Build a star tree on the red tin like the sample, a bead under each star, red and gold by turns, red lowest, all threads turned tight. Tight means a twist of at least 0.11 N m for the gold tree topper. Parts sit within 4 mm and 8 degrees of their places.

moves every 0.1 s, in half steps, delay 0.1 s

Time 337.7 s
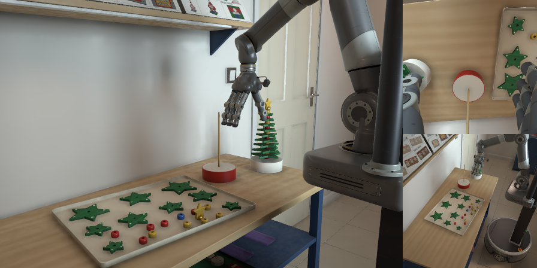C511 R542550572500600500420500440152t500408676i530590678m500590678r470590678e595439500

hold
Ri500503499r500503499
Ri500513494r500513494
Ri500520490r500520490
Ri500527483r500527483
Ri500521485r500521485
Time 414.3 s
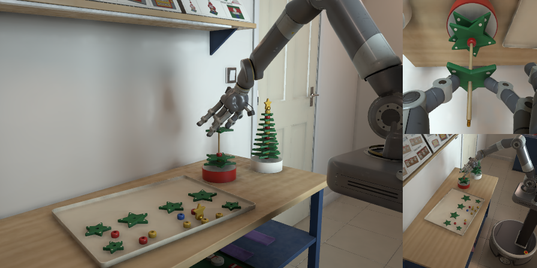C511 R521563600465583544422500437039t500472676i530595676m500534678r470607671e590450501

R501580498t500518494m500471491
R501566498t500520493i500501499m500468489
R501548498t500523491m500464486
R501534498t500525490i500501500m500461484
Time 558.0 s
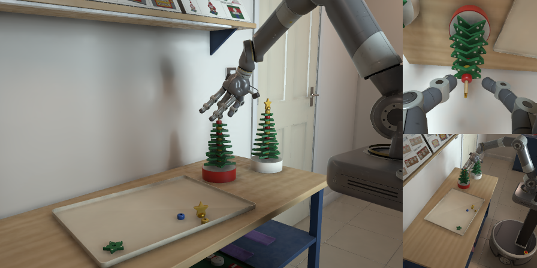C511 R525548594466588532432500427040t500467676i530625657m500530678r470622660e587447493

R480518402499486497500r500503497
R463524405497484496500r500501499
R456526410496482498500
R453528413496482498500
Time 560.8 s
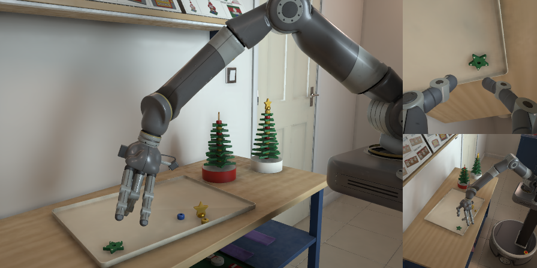C511 R445593464465593489529500404040t500467676i530625657m500530678r470625657e550469464

R480546473
R494540490
R500524500
R502510501
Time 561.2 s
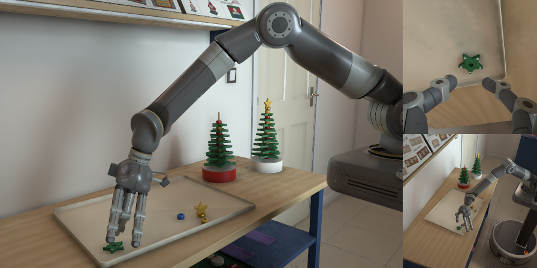C511 R441603459465593489532500405040t500467676i530625657m500530678r470625657e544477462

hold
hold
hold
hold
R500516500t500505500m500495500e494508495
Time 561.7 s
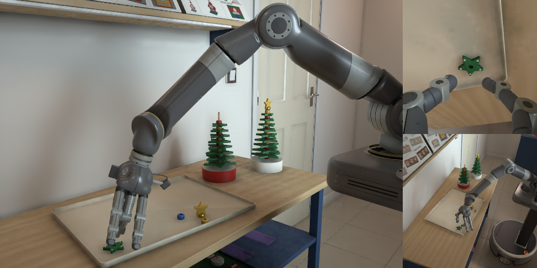C511 R442603459465593488531500405040t500467676i530625657m500530678r470625657e544478462

R502532501e488516497
R503536499t500505500m500495500e488518501
R502530501t500505500m500495500e491516505
R502520501t500505500m500495500e494512504
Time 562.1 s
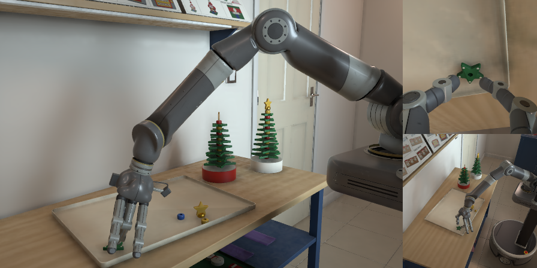C511 R442609459465593488531500405030t500472676i530625657m500525678r470625657e542481462

R501516498t500505500m500495500e496508503
R501510498t500505500m500495500e497506501
R500504500t500505500m500495500e498502499
Rt500505500m500495500
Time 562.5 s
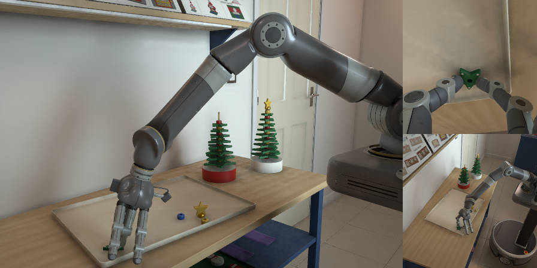C511 R442612458465593488531500405018t500478676i530625657m500519678r470625657e540483463

Rt500505500m500495500
Rt500505500m500495500
Rt500505500m500494500
Rt500501500m500499500
Rt500505498i500498501m500491496r500498502
